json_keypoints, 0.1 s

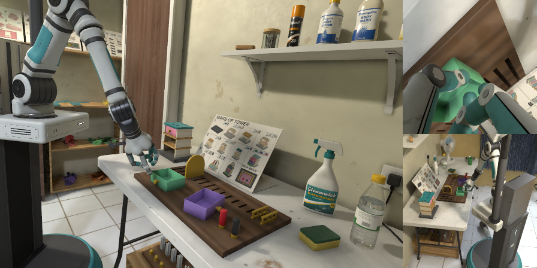R 520 -29 836, 26 46 -85, 73 49 48, 18, tips 0 -14 146, -20 7 93, 11 15 147, -10 15 147, -47 -15 147. Base. Camera 730 -898 1153, -1 98 -20, 99 3 10
{"arm": {"points": [489.2, -83.9, 937.7, 506.0, -38.3, 826.4, 533.6, -19.7, 844.7], "thumb": [0.0, -14.2, 146.2], "index": [-19.9, 6.8, 92.9], "middle": [10.6, 15.2, 146.8], "ring": [-10.4, 15.1, 146.5], "little": [-46.6, -14.9, 146.6]}, "base": [0.0, 0.0, 0.000]}

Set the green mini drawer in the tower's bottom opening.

{"arm": {"points": [507.5, -108.4, 933.2, 522.4, -62.2, 821.8, 549.6, -42.7, 840.1], "index": [-20.0, 6.8, 93.5], "middle": [9.8, 14.4, 147.5], "ring": [-10.3, 15.0, 146.5], "little": [-46.8, -15.1, 146.8]}, "base": [0.1, -0.1, 0.000]}
